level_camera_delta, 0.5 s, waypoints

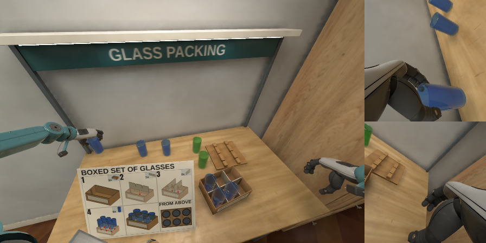R 482 456 230, 0 100 0, 11 0 99, 58, tips 15 10 124, 22 84 126, 4 83 125. L -500 538 497, -29 90 33, -75 0 -66, 48, tips 16 -14 124, 21 -77 126, 4 -78 125. Base. Camera 684, 0 63 78, 100 0 0

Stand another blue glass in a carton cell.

R500500500t500500500i500500500m500500500 L557422494500497499485t501486498i500510499m500505499 B500500500
